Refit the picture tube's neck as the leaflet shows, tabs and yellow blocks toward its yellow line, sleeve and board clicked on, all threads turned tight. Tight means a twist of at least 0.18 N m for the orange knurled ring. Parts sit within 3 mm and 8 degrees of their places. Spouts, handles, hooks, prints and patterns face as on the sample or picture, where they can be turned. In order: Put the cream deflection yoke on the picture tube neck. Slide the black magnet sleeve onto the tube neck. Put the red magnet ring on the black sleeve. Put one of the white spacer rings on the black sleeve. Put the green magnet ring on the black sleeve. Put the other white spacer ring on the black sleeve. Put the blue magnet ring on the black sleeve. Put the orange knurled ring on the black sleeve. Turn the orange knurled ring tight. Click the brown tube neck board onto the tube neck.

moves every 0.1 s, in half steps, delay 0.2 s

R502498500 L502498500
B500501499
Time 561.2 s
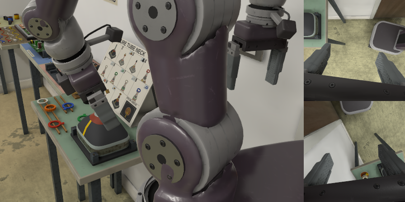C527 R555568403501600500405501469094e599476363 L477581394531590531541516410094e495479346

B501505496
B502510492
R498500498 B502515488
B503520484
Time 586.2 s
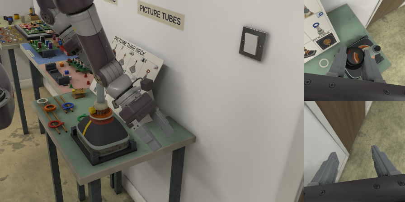C527 R512618419565567465453500412069e445518424 L457600504563577488481500402032e393493497

L509498474
L503498493500502498500
hold
hold
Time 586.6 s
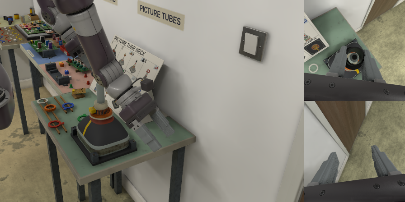C527 R512618419565567465453500412069e445518424 L461599495563576486478499402032e394493494

hold
L498498498
L499504496
L502512489
L504522489
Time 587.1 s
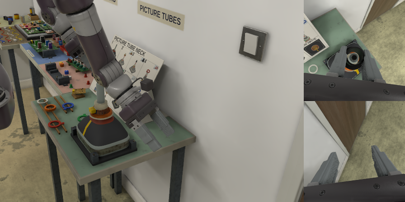C527 R512618419565567465453500412069e445518424 L461599495563576485478500402032e394494493

L501532496
L498536498
L498532500
L496540499
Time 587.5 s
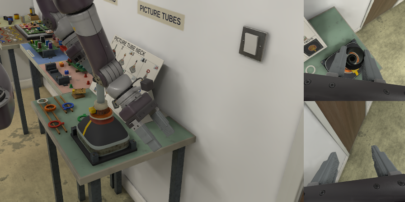C527 R512618419565567465453500412069e445518424 L462605493563576485478499402032e399499494

L498556498
L498562500
L498556500
L498544498
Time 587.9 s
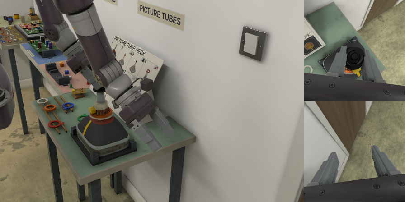C527 R512618419565567465453500412069e445518424 L462616493563576485478500402032e405508496

L498526498
L498512498
hold
hold
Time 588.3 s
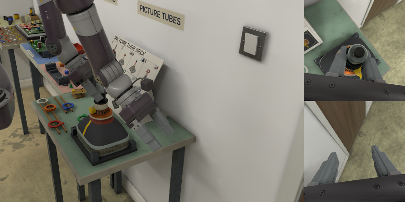C527 R512618419565567465453500412069e445518424 L462624493564576485478499402032e408513497

L498508498
L498512498
L498514498
L498518498
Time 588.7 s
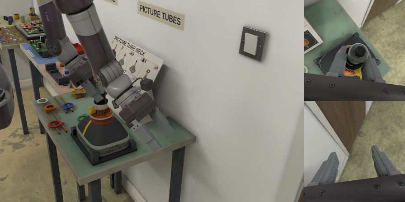C527 R512618419566567465453500412069e445518424 L462624493564576485478499402032e408514497

hold
hold
L498506498
L498496498
L498494498
